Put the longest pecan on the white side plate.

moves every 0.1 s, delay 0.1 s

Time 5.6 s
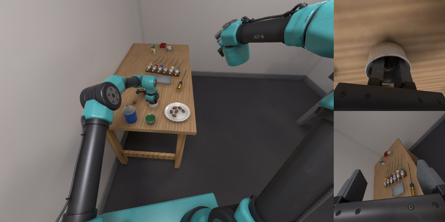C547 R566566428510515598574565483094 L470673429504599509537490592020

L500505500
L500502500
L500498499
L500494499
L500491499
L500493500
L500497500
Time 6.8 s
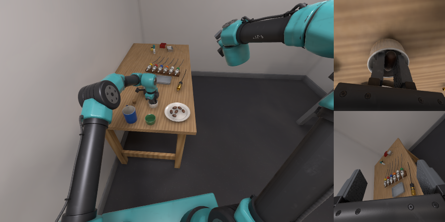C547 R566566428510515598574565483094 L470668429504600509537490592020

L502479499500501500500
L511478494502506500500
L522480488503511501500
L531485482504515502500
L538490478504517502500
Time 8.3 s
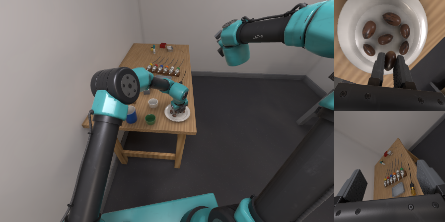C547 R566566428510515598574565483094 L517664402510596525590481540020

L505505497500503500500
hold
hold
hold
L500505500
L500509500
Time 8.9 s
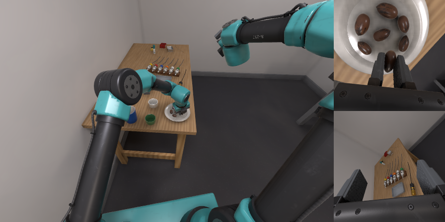C547 R566566428510515598574565483094 L519666401511596525591481536020

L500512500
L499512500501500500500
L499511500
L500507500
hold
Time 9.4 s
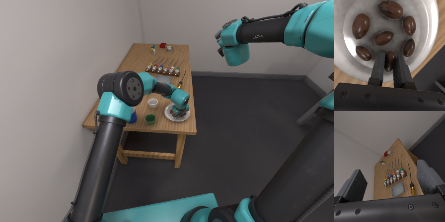C547 R566566428510515598574565483094 L519672401511596526591480536020

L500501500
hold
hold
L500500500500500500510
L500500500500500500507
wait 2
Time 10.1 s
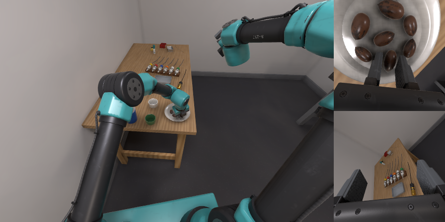C547 R566566428510515598574565483094 L519672401511596526591480536027

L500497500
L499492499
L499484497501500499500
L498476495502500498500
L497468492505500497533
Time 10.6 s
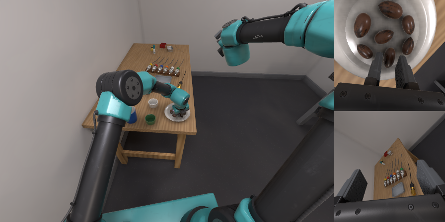C547 R566566428510515598574565483094 L519669400511596527591480536027

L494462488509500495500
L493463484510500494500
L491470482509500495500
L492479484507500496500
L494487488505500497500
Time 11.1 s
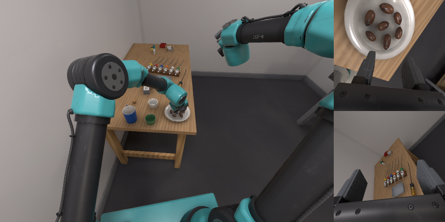C547 R566566428510515598574565483094 L515651393519589541589467532054

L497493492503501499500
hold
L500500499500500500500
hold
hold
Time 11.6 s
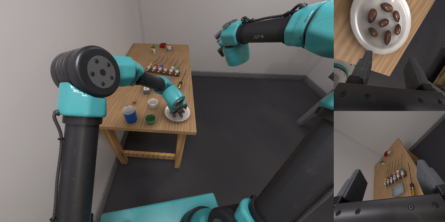C547 R566566428510515598574565483094 L514647390521587545588463530060

hold
hold
hold
hold
hold
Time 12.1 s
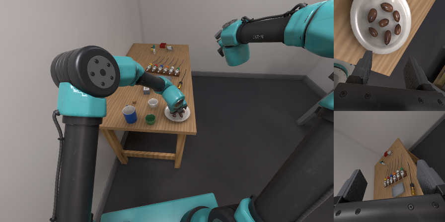C547 R566566428510515598574565483094 L514647390521587545588463530060

hold
hold
hold
hold
hold
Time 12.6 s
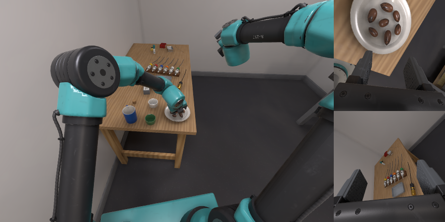C547 R566566428510515598574565483094 L514647390521587545588463530060

done
